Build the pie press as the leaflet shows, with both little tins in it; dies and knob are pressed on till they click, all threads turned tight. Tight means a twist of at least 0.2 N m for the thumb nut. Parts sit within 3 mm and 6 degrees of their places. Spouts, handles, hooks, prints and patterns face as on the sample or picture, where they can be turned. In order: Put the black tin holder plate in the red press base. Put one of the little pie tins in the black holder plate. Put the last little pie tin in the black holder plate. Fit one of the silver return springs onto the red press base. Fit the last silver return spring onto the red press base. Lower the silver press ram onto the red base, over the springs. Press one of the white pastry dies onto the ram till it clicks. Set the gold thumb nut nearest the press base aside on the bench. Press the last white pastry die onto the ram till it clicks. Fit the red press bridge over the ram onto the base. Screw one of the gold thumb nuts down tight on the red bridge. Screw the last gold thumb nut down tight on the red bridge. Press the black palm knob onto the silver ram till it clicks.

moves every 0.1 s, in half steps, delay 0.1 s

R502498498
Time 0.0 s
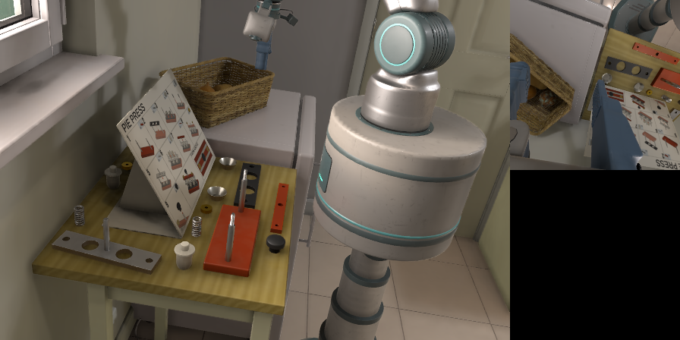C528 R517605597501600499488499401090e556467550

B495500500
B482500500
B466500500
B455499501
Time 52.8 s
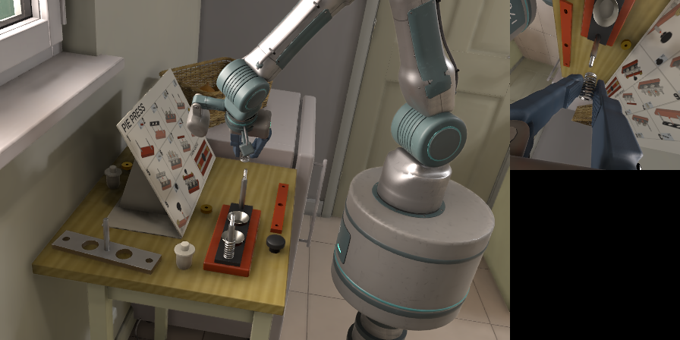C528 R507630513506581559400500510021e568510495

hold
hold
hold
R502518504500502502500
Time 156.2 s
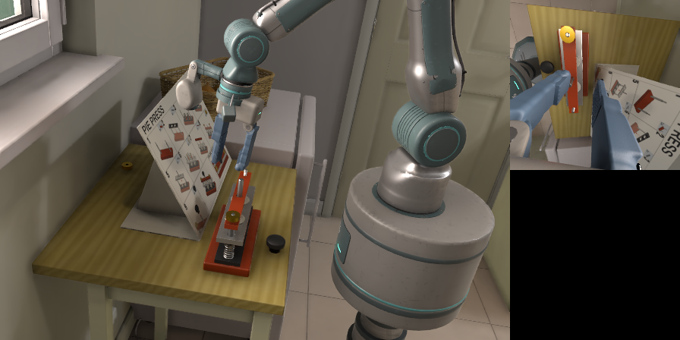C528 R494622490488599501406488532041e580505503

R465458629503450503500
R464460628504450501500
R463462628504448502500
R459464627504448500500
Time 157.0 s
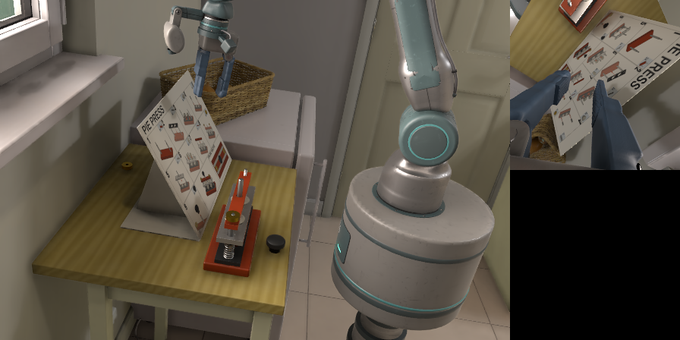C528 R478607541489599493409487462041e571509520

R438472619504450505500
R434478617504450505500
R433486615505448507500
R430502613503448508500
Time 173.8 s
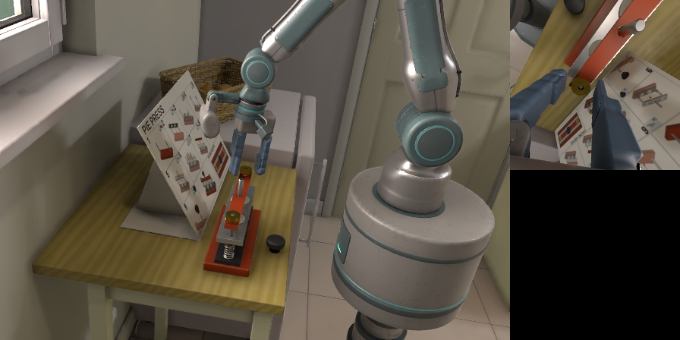C528 R506643511491600497408491462046e574507510

R522498483500374500500
R525498488500374500500
R527498494502374499500
R527498500502374499500
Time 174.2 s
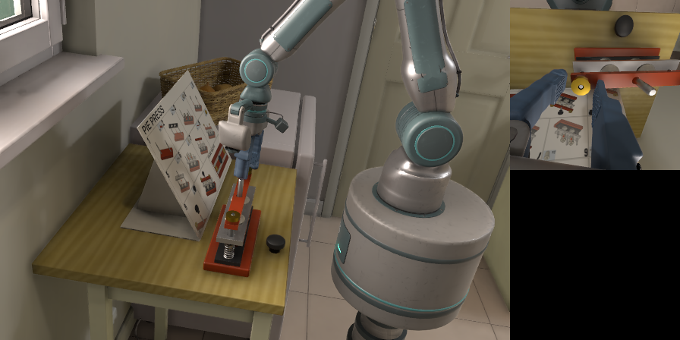C528 R510643508497600491471490405046e574507510

R526500504500374500500
R525498510500374500500
R522498515502374501500
R518498520503374499500
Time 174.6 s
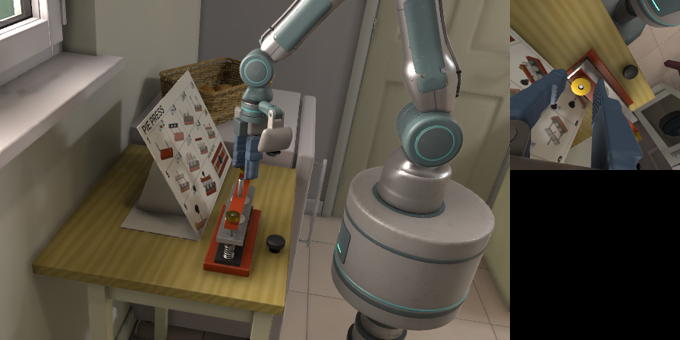C528 R514643508505600492555490417046e574507510

R513498523501374499500
R507498524502374499500
R502498525502374499500
R498498524502374500500
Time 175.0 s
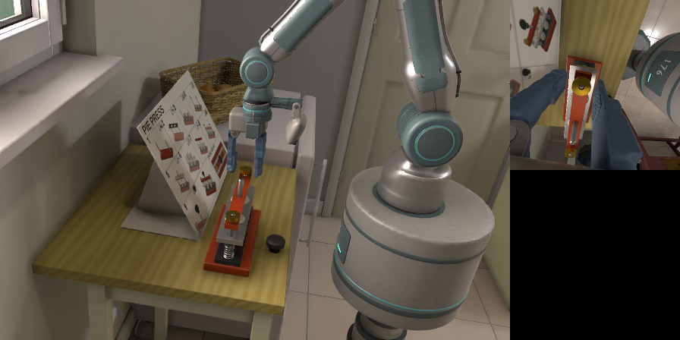C528 R517643513509600499599490491046e573507510

R493498523502374500500
R489498519502384501500
R486498510502400501500
R486498500501424501500
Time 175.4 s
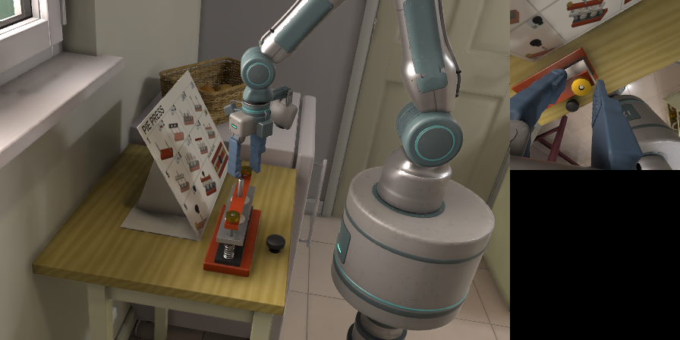C528 R515643517507600506571490570046e573507510

R488498494501450502500
R494498494501474502473
hold
R501498497500498500500
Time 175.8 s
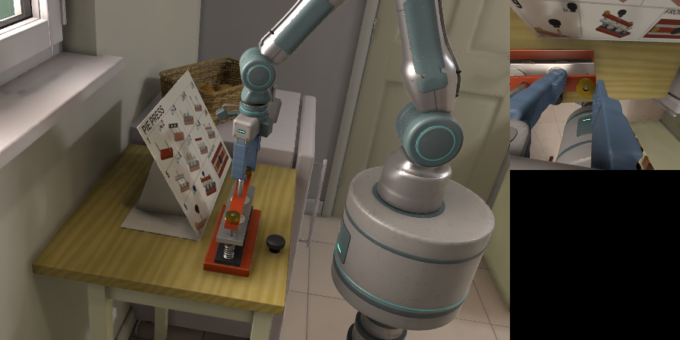C528 R513643517504600509538490592045e573507509

hold
hold
R502498499
R504498499498522501500
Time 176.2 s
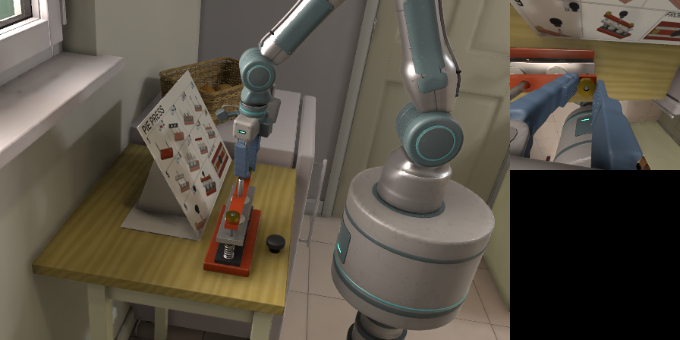C528 R513643517504599509537490592027e573507509

R507498495498558501500
R509498491498594501500
R512498488498614501500
R509498486499624501500
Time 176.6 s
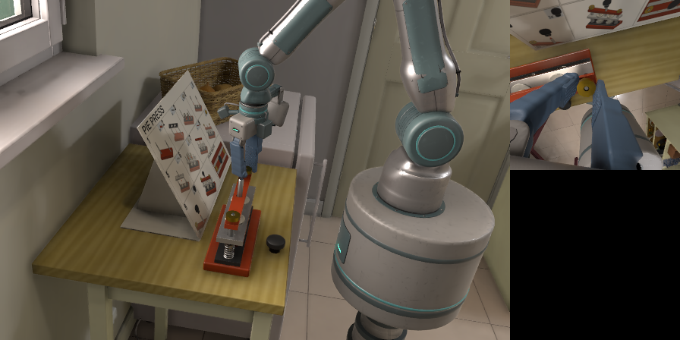C528 R514643516507599508567490574027e572507509

R506498485496626502500
R503498484497626503500
R499498484498624502500
R495498484498624502500
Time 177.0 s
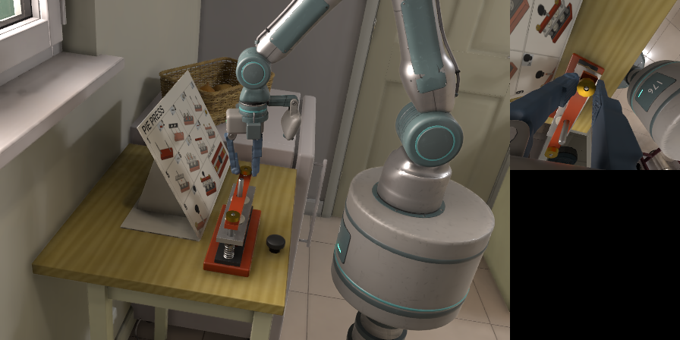C528 R515644513510600500599490496027e572508510

R492498486499626502500
R489498488499626503500
R487498490498626501500
R485498494498624503500
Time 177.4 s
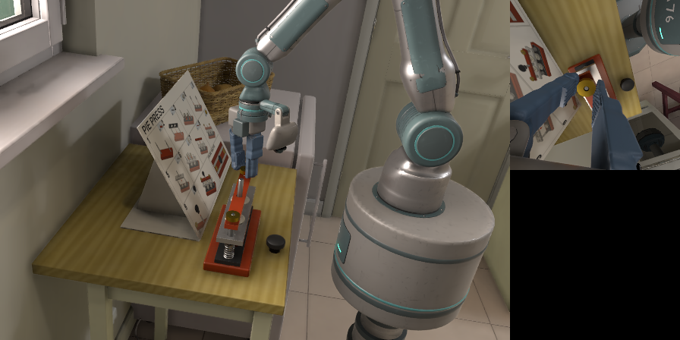C528 R514644510507600493560490420027e572507510

R484498497498624504500
R484498501500626502500
R484498504498626500500
R487498507499624502500
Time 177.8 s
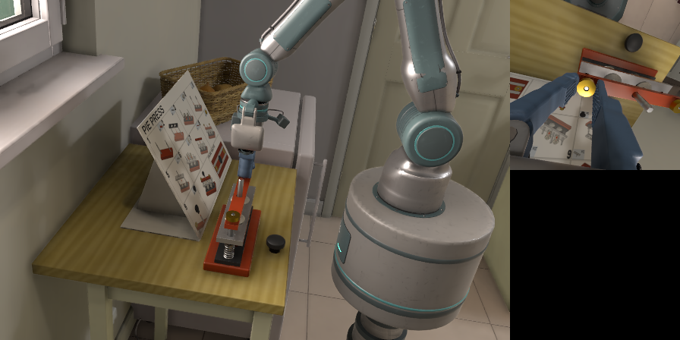C528 R510644510498600491476491403027e574507511

R489498510499624503500
R492498512498624501500
R494498513499622502500
R497498514499620502500
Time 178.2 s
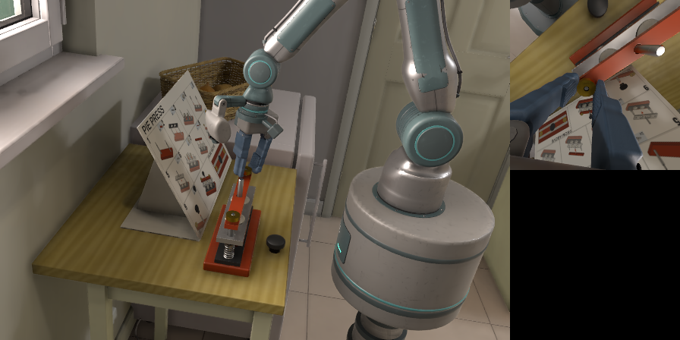C528 R508644512492600496410491457027e575506510

R501498515498620501500
R504498514498622502500
R508498513498624502500
R511498511501618502500
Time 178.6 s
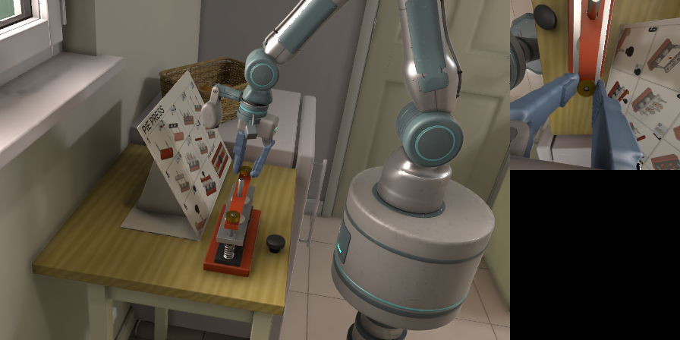C528 R508644515492600503408491539027e575506509

R510498508501602502500
R510498504501576501500
R506498502502540501500
hold
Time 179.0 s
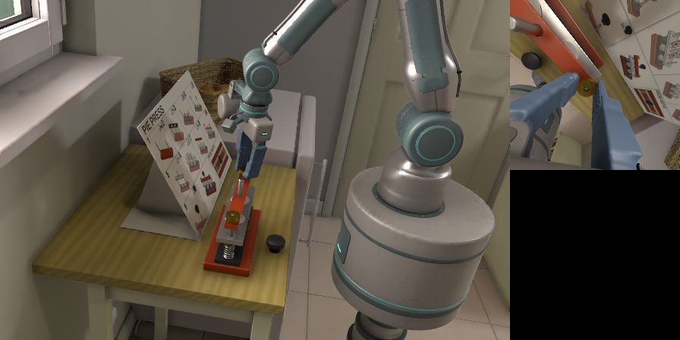C528 R510644517496600508456491589027e574507509

hold
R501498498501500503518
hold
hold
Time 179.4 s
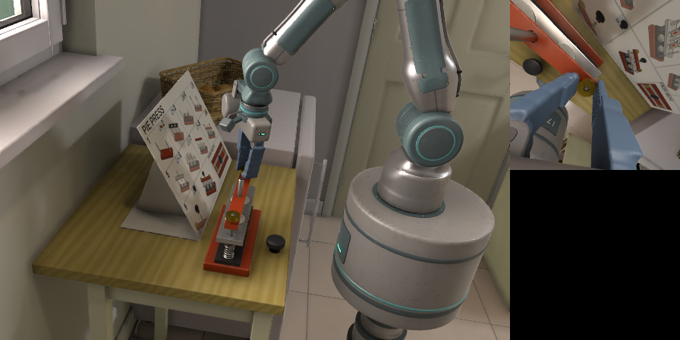C528 R510644517496600508462491592028e574507509

hold
R504498500500496500500
R499498502501476498500
R491498505501450498500
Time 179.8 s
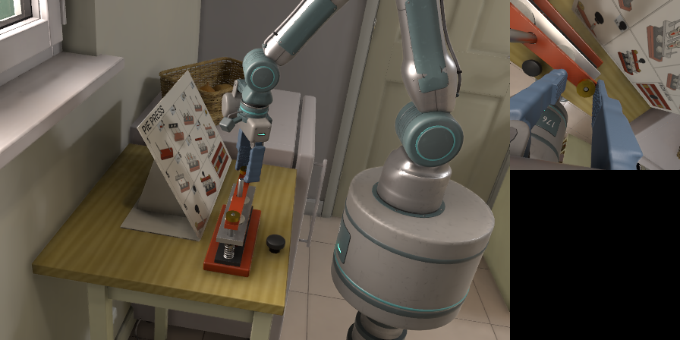C528 R510644517496600509461490592045e574507509

R484496501500418500500
R483496494500392500500
R488496484502378501500
R493498478501374502500
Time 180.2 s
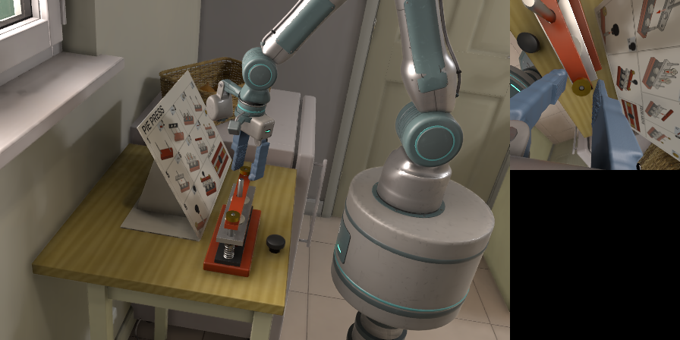C528 R507643516493600506421491560045e574507510

R497498475501374502500
R503498477502374500500
R510498476502374500500
R514498477500374500500
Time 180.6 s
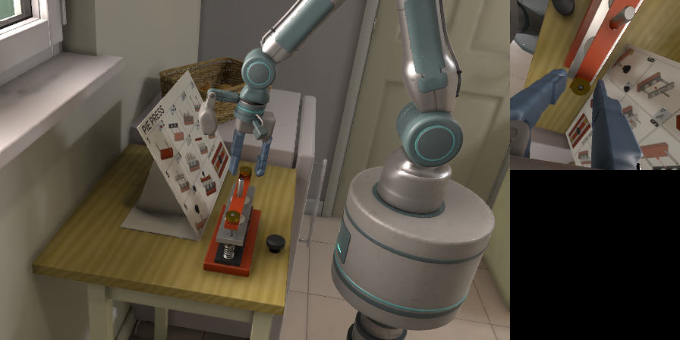C528 R506644512491600498403490477045e574507510

R518498482500374500500
R521498486500374500500
R525500490502374499500
R527498496502374499500
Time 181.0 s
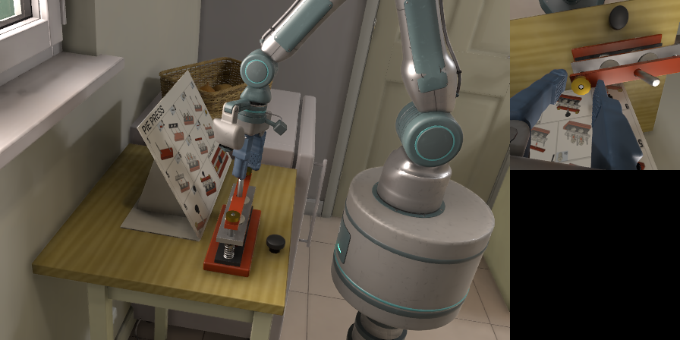C528 R509644508495600492456490411045e574507510

R527498502502372500500
R526498508500374500500
R524498512500374498500
R521498517503374499500
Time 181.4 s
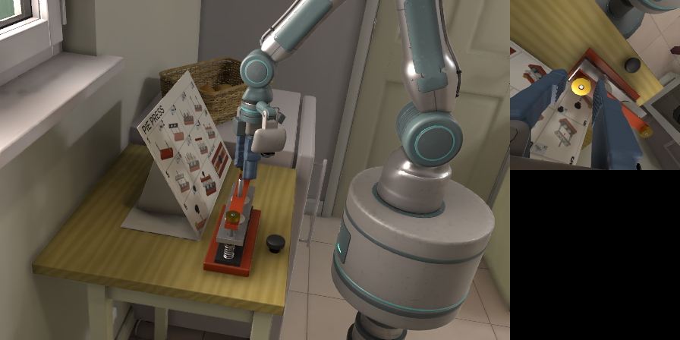C528 R514644508503600491542491410045e574507510

R515498520503374500500
R512498521502374499500
R507498523502376499500
R502498524502376500500
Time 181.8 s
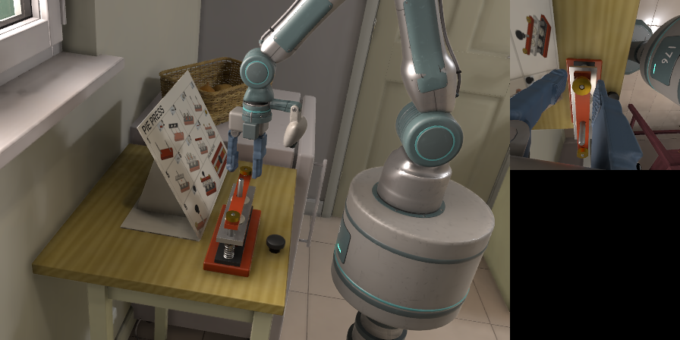C528 R517644512509600498597491476045e573507510

R494498524502374500500
R489498522502376500500
R486498516502388501500
R487498508502404501500
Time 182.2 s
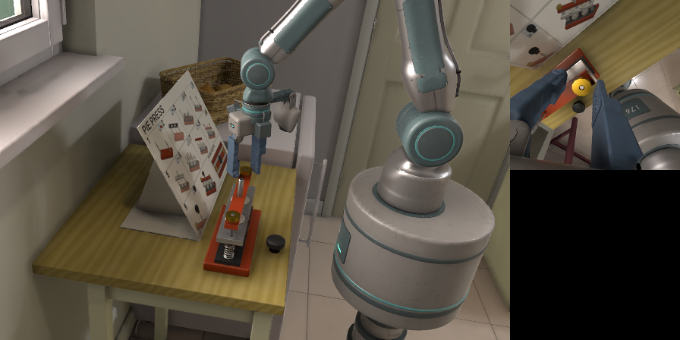C528 R516644517508600505580491559045e573507510

R489498499501432501500
R491498494500458500473
R495498494500480500500
hold
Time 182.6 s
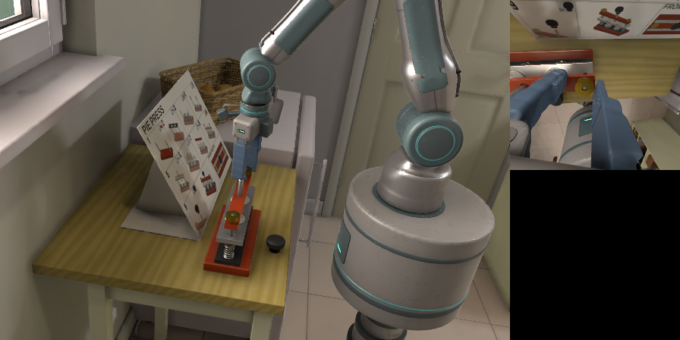C528 R513644517504600509540491591045e573507509

hold
hold
hold
R502498499500504500500
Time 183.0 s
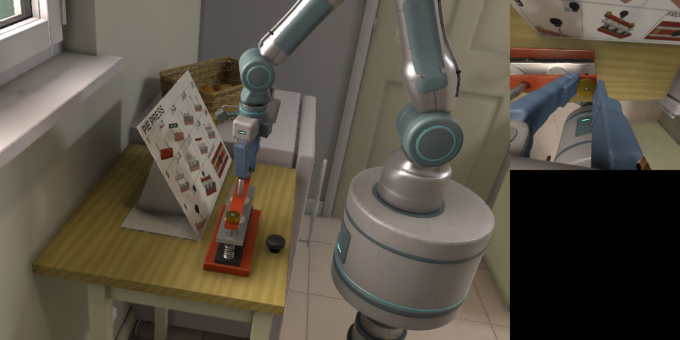C528 R513644517504600509537490592027e573507509

R506498498500532500500
R509498494498570501500
R512498492498600501500
R512498489498616501500
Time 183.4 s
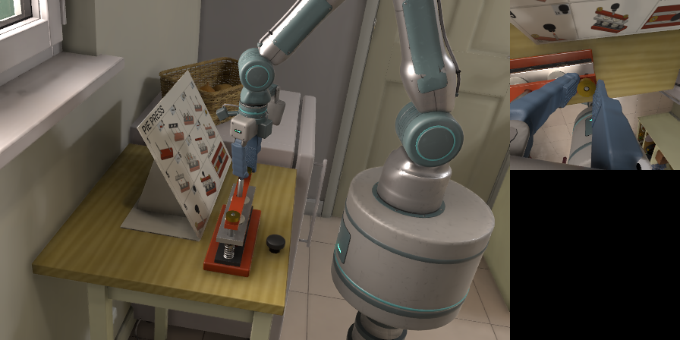C528 R513644516506600508557490581027e572507509

R510498487499624501500
R508498484497626501500
R503498484497626501500
R500498484498626502500
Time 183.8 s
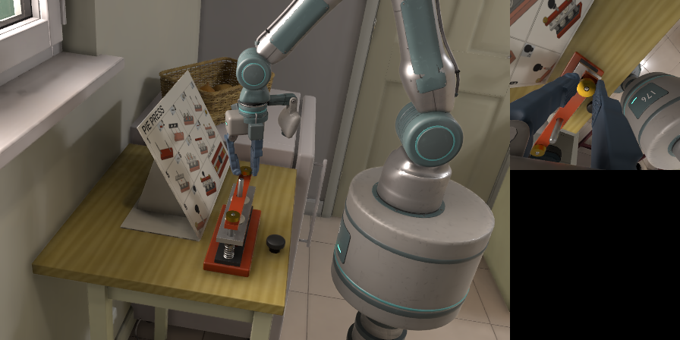C528 R515644514510599502599490511027e572508510

R496498484498624502500
R493498485499624503500
R490498487499626503500
R487498490497626503500
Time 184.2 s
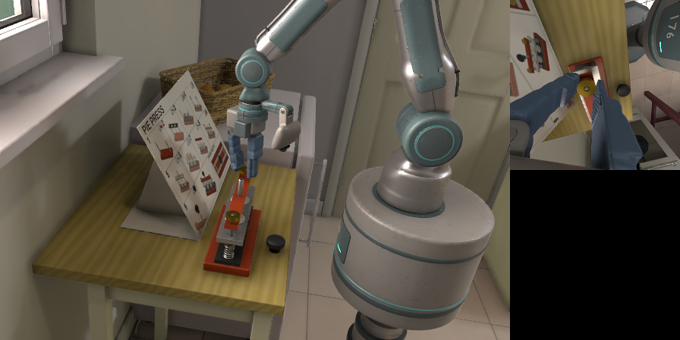C528 R514644511508600494571490431027e572508510

R486498493498626503500
R484498496499624502500
R484498502500624502500
R484498505498626502500
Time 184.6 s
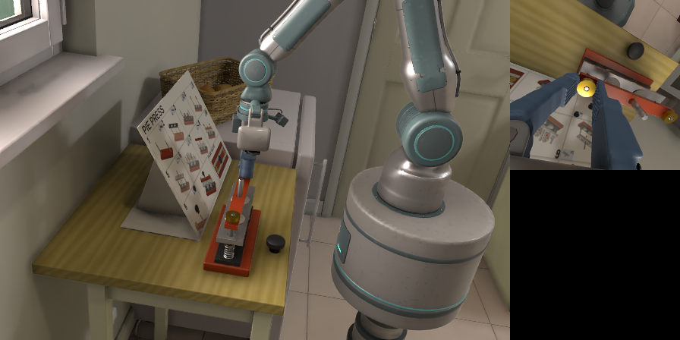C528 R511644510500600491491491401027e573507511

R486498509498626501500
R488498511498624501500
R491498514499622501500
R494498515499622502500
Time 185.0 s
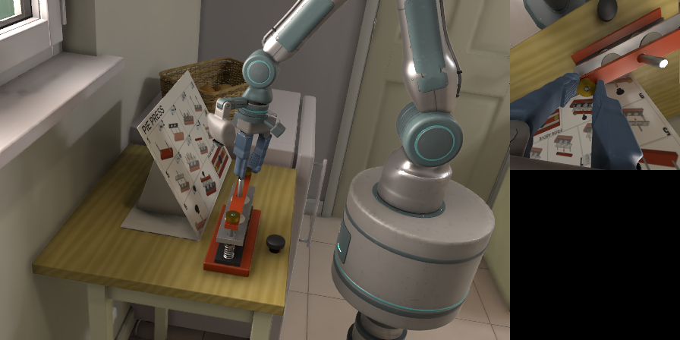C528 R508644511493600495418491444026e574507510

R498498516499620502500
R501498516500620502500
R504498514498620502500
R509498512499624502500
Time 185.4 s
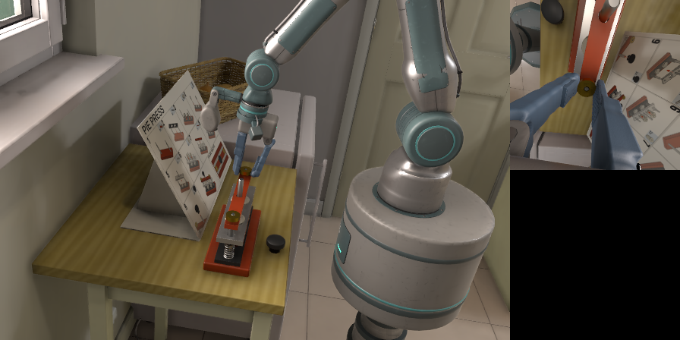C528 R508644514492600503403491525026e574507509

R510498511499614503500
R511498507501596502500
R509498505502564501500
R505498503501532503500
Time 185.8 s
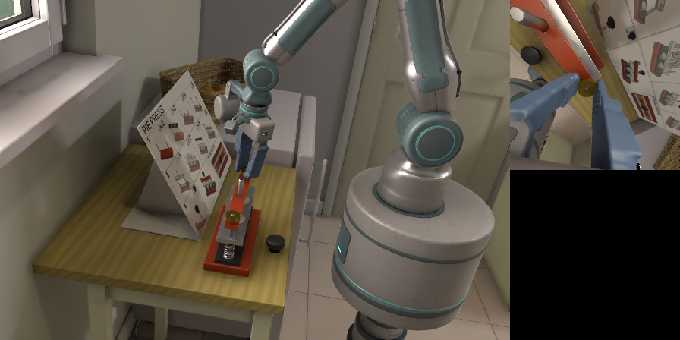C528 R509644516496600508449491586026e574507509

R502498501
hold
R502498501502498501519
hold
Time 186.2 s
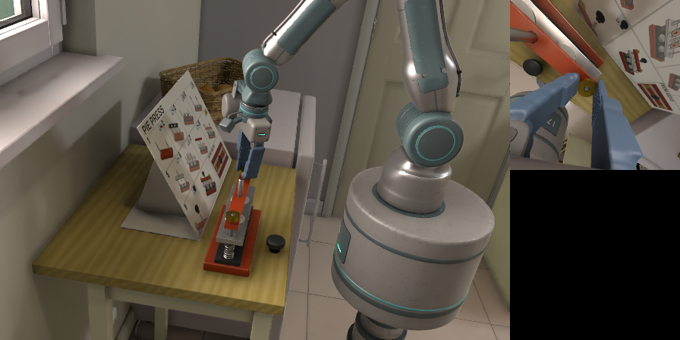C528 R510644517497600508462491592026e574507509

hold
hold
R503498499
R497498501500484500500
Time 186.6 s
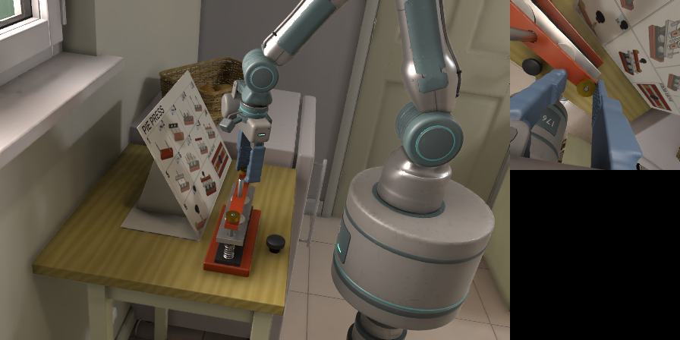C528 R510644517496600509461490592046e574507509

R491496505500458500500
R486496502500424500500
R482496494502396501500
R486498486502380501500
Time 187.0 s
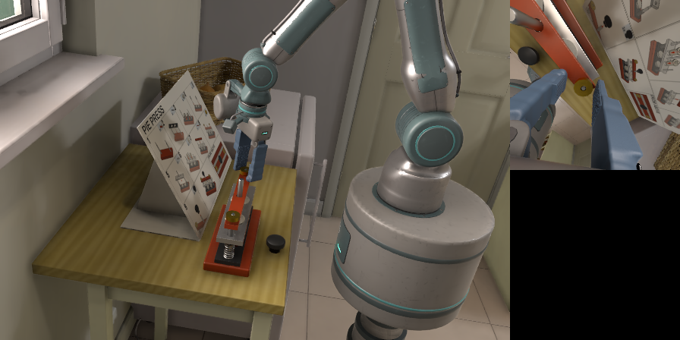C528 R508644517494600507437491577046e574507509

R491498479501374502500
R497498477500374500500
R502498475500374500500
R507498476500374500500
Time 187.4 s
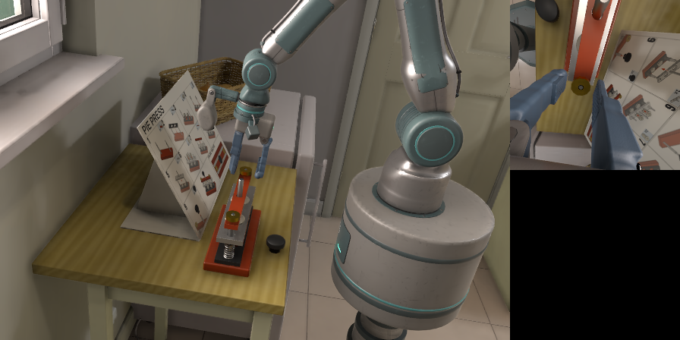C528 R506644513490600501401490503046e574507510

R512498478500374500500
R517498481500374500500
R522498484500374500500
R525498489500374500500
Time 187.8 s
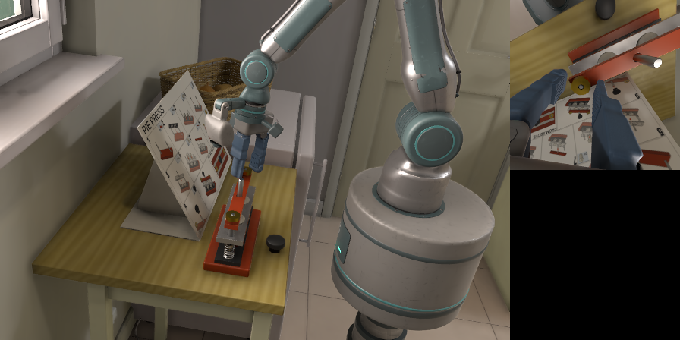C528 R507644509494600493434491425046e573507510

R527498495502374499500
R527498501502374499500
R526498505500374500500
R525498510500374500500
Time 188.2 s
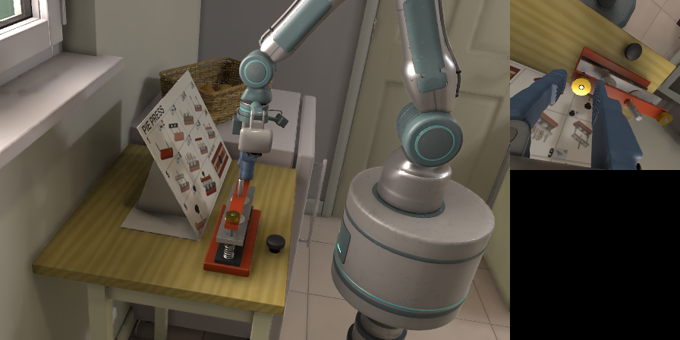C528 R512644508501600491517491402046e573507510

R522498516502374501500
R518498520503374500500
R512498522501374499500
R506498524502374499500
